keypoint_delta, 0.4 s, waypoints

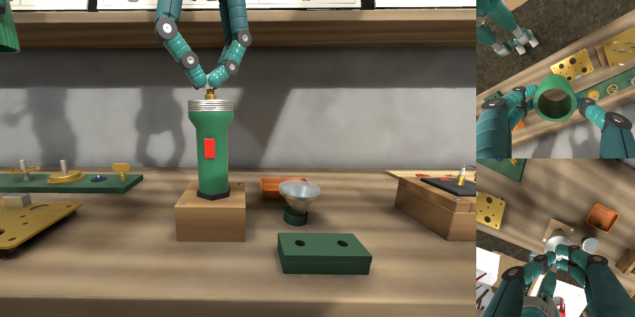R -37 -34 256, -1 100 0, 90 1 44, 0, tips 0 -8 145, 12 8 146, -12 7 146. L -239 -93 213, 0 100 0, -85 0 52, 51, tips 0 34 145, 12 -33 147, -12 -33 147. Base. Head 0 14. Camera 154, 0 24 97, 100 0 0

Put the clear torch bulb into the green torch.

R500497501498500506502500494t500506497i500494498m500495498 L500500500513500492488500507t500478495i500518496m500517496 B500500500
